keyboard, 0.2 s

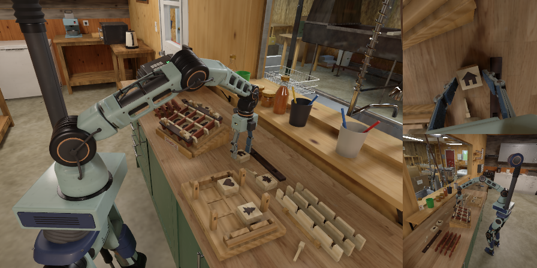R 190 610 935, 0 100 0, 82 0 57, 73. Base. Camera 650, 1 49 87, 100 -2 0

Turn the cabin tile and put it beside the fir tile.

> a1 f3
